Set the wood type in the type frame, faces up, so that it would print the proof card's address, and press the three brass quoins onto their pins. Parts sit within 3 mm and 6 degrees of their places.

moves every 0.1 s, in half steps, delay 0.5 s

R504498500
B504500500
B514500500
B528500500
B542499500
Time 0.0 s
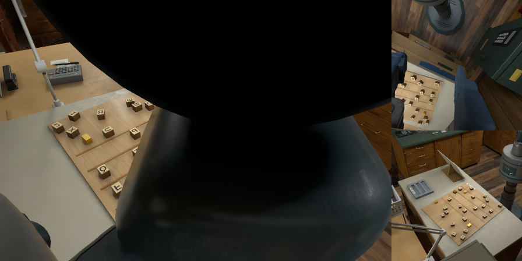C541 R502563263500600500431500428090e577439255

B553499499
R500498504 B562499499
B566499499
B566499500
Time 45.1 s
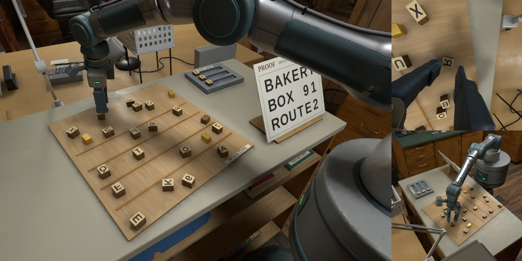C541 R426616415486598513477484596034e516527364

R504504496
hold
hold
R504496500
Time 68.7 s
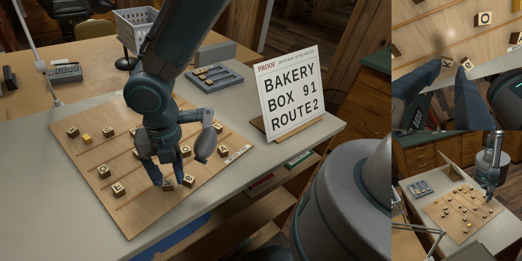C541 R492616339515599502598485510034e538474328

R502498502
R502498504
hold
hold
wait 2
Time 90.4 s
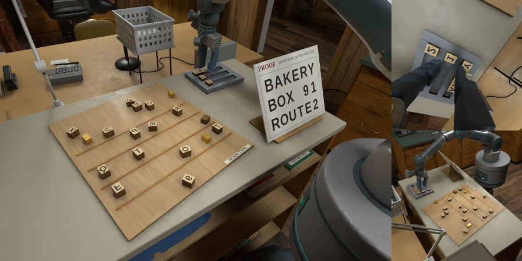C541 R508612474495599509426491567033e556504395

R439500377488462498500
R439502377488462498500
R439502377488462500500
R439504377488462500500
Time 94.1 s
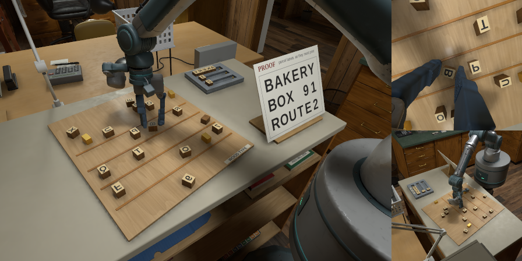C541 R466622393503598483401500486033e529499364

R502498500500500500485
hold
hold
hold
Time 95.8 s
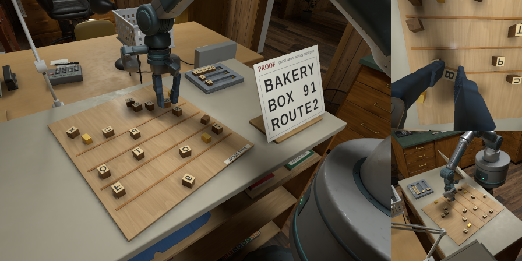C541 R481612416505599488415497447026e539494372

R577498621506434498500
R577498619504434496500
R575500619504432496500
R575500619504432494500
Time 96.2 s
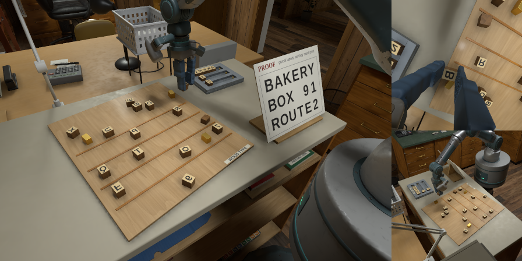C541 R496611440507600494448499415026e546497383

R575502619504432494500
R573502617502432492500
R567506607502436492500
R559508593502444492500
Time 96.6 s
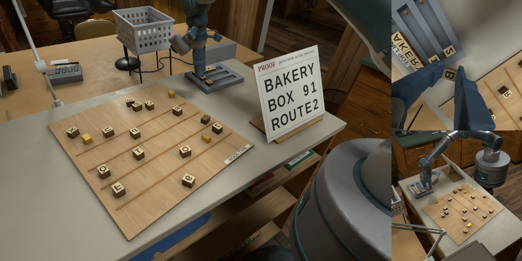C541 R511611465510599500492501400026e553504393

R539516562502460494500
R522520534502478496500
R508516512502490498500
hold
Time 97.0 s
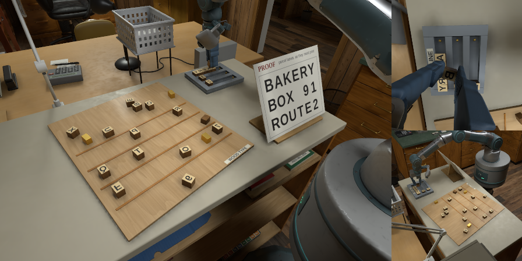C541 R526612489513599506538500407026e559518404

hold
hold
hold
hold
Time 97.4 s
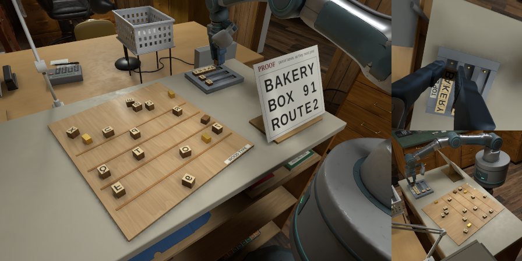C541 R532616498515599509555499417026e562528408

hold
R500496494
R498496492
R498496492
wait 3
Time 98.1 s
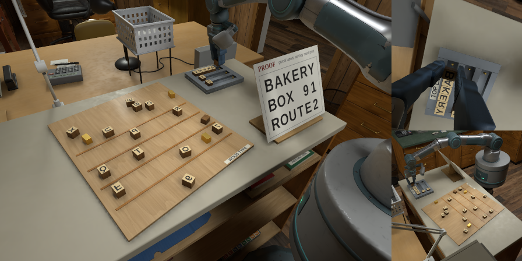C541 R532616498515599509555499417026e562528408

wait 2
R500504494502500498500
R500510494504498494500
R498514494
R500512494
R502512496
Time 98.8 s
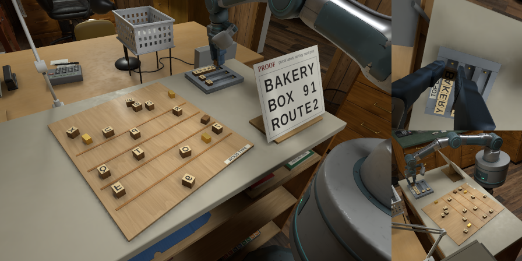C541 R532616498515599509555499417026e562527408

R502512496
R500512496
R498508494
R498502492
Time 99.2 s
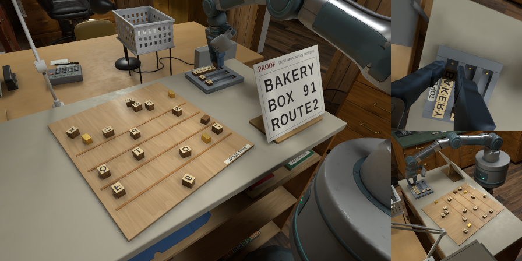C541 R531619497517598511556499417026e560528408

R496498492
hold
hold
hold
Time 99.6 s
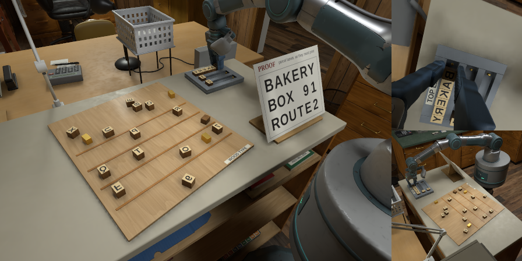C541 R531622497517598511556499417026e560530408

R500498494500500500510
R500498494500500500507
hold
hold
R502486496
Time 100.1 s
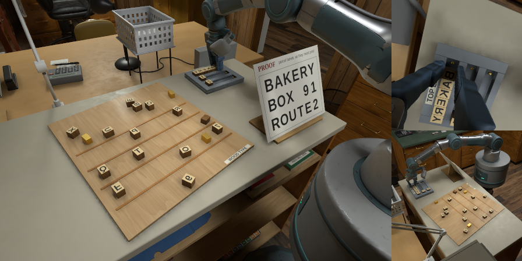C541 R531622497517598511556499417026e560530408

R502464496
R488450482502512502500
R463456454506530506500
R433470425510550510500
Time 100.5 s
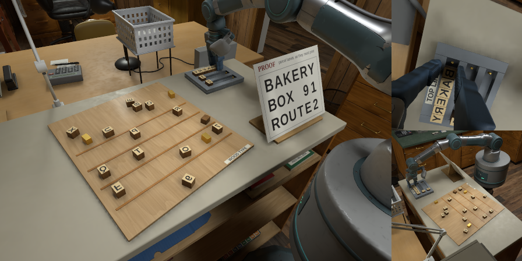C541 R531622497517598511556499417034e560529408

R413478405512564512500
R405482397510572514500
R401488393510574516500
R401490393510574516500
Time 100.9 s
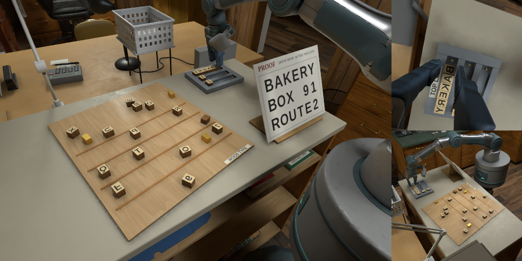C541 R528616493516598511548502412034e559522405

R401492393508574516500
R401492393506574516500
R403494393506574518500
R401494393506574518500
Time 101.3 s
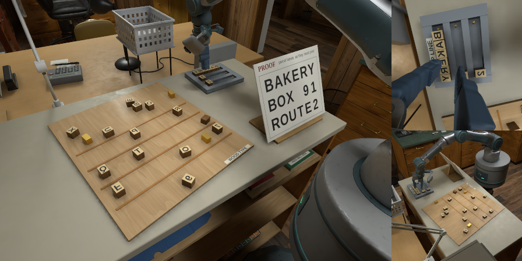C541 R509612474513598512502512401034e551509394

R401496395506574518500
R401498395504572516500
R403500395504572518500
R403500395502574518500
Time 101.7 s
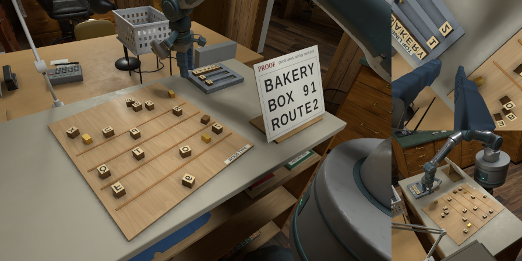C541 R488611453508599513451515414034e542503383

R401500397502574518500
R401502397500574518500
R403504395500574518500
R403504395500574518500
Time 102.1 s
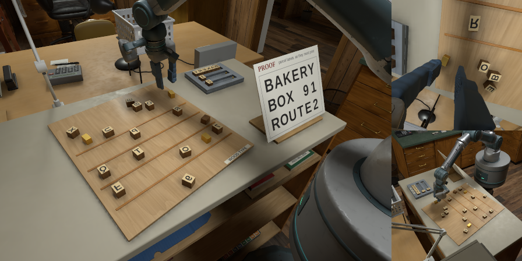C541 R468612432504599514414510450034e533501372

R403504397500574518500
R409508403498572518500
R419510413498566518500
R433510427498554516500
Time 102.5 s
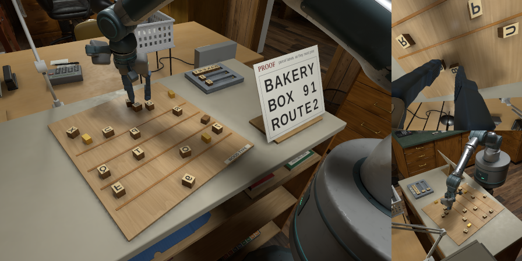C541 R447613411499599514400499500034e524505361

R451508445498540512500
R470506466498524508500
R488502486498510504500
hold
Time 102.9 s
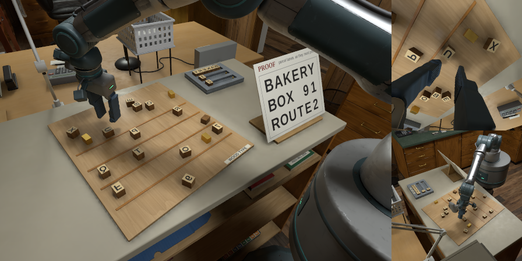C541 R428614392495599516413488548034e515514351

hold
hold
hold
hold
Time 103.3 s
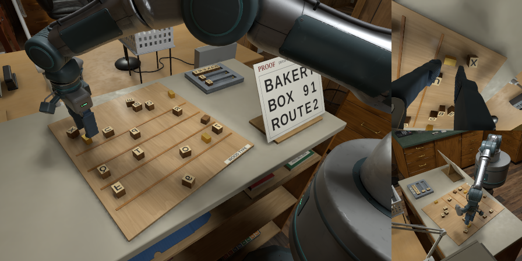C541 R420617384493598516425484564034e511520346

hold
R506496502
R506496504
R506496504
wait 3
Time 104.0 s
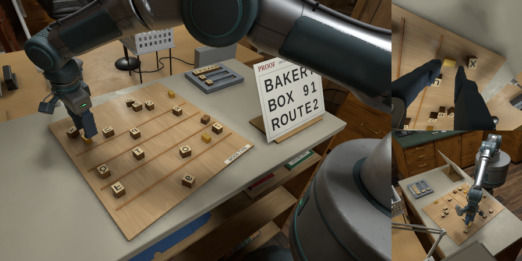C541 R421616384493599515425484564034e512520347

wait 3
R502508500500502500500
R502520500500504500500
R502528500500504500500
R504524498
R506516498
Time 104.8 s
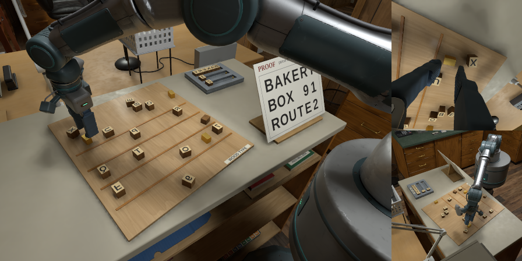C541 R421616385493599515425484564034e512519347

R508510496
hold
hold
hold
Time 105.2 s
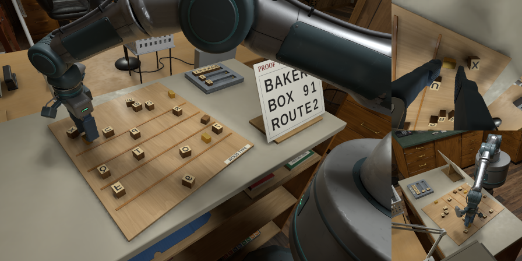C541 R421621385493599516426485566034e511523347

R502496500500500500485
hold
R504498500
hold
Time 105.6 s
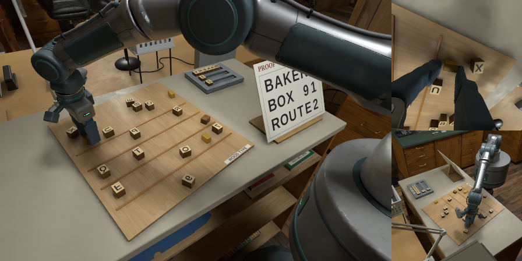C541 R421623384493599516426485565034e511523347

hold
hold
R504484500
R504460500
R516444514
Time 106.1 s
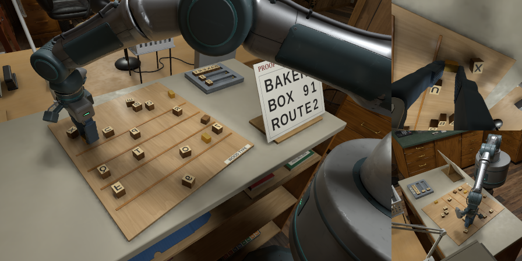C541 R421623384493599516426485565027e511523347

R542450540500502500500
R567468571500504500500
R585478591498506500500
R593482601500506500500
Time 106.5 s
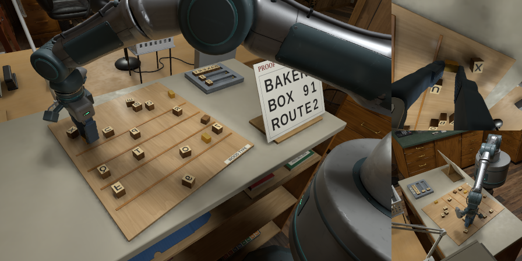C541 R421621384493599516426485565027e511522347

R597486603500506500500
R597488603500506498500
R597490603500506498500
R597490605500506500500
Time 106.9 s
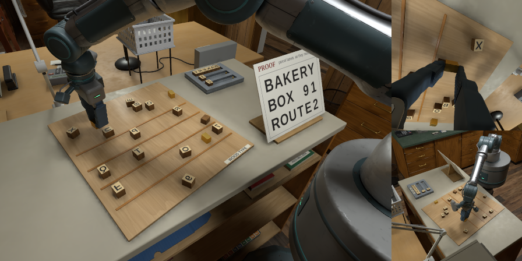C541 R432613396493599516428484567027e518510353

R597492603502508500500
R597492603502508500500
R595494603500508498500
R595494605500508500500
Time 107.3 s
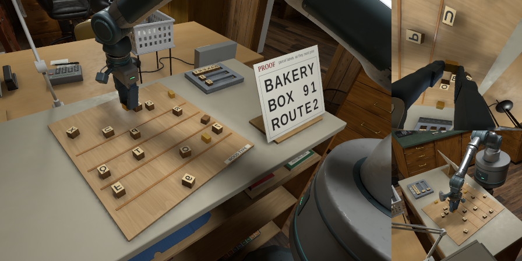C541 R451612417494599515430485570027e528501364

R595498605500508500500
R595496603502508500500
R595496603502508500500
R595496603502506500500
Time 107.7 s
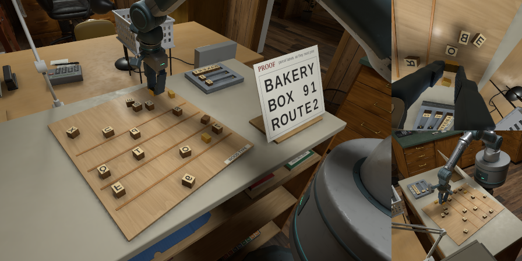C541 R470611438495599516434485573027e537498374

R595498603500506500500
R595500603500506498500
R593500603502506498500
R593502601502506500500
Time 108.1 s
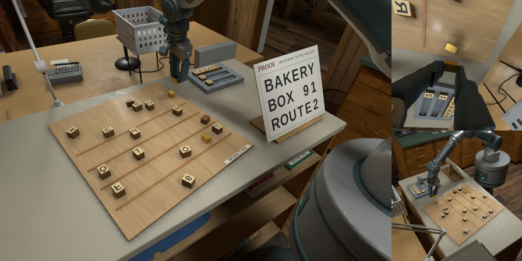C541 R489611460495599516438484577027e547499385

R593502601502506500500
R589502597
R579504587502504500500
R561508567
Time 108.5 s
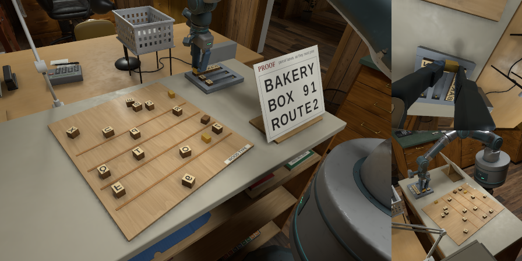C541 R509611481496599516441485579027e556506396

R540518540
R520518518
R506508504
hold
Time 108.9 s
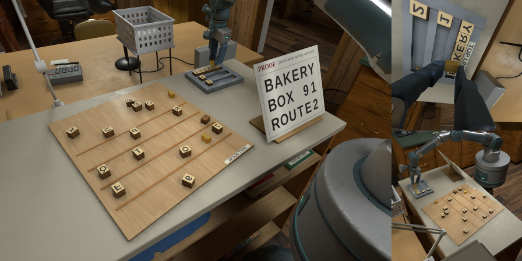C541 R527612501497599516444485581027e565518407

hold
hold
hold
hold
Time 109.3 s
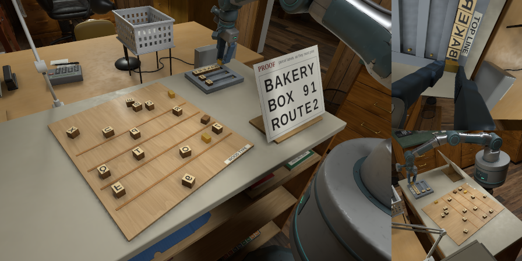C541 R532616507497599516444485582027e568525410

hold
R498496492
hold
R498496492
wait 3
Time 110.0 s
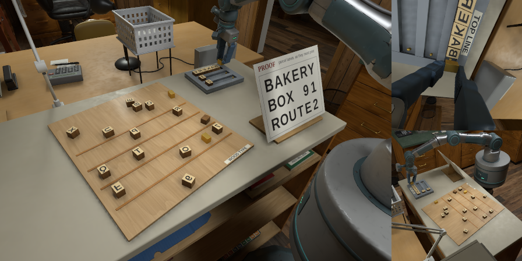C541 R532616507497599516444485582027e568525410

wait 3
R500500496504500502500
R500504496508500504500
R500508496
R500510496
R500512496
R500512496
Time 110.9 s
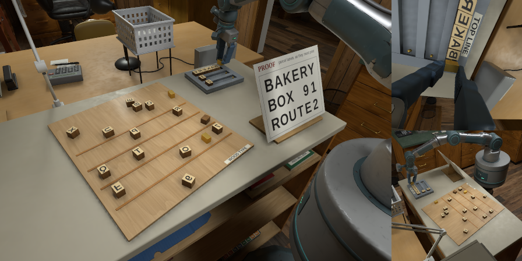C541 R532616506497599516444484582027e568524410

R502510496
R502510496
hold
R500500496
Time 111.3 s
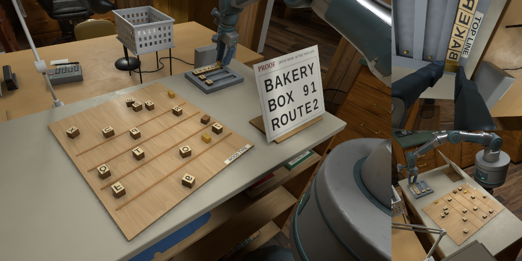C541 R532619506495598520445481581027e568522409

hold
hold
R500496496502500500510
R500496498502500500508
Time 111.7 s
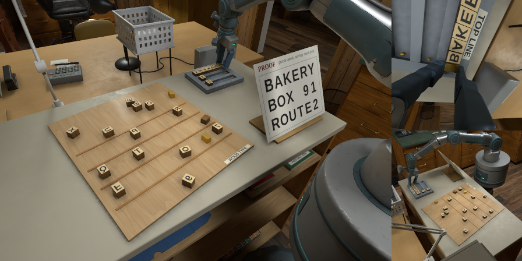C541 R532621506495598520445481581027e568524410

hold
hold
R500490496
R500478496
R500474496492500500500
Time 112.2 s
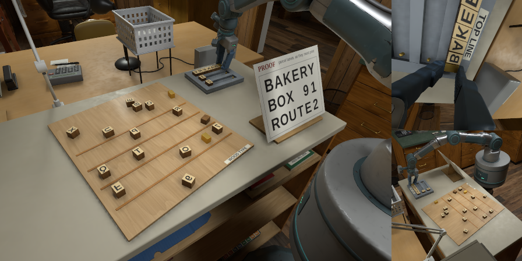C541 R532622506495598520445480581027e568523409

R502484496480500502500
R506498488478500502500
R514504476486500502500
R516502472
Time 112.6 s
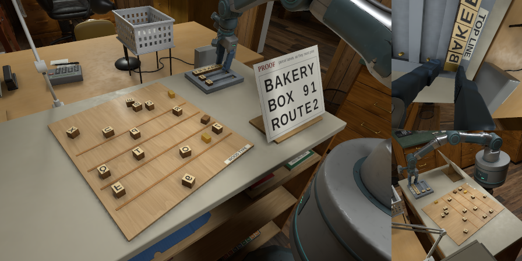C541 R532621506495598520445480581035e568522409

R510506480
R504516492
R500518496
R502518496
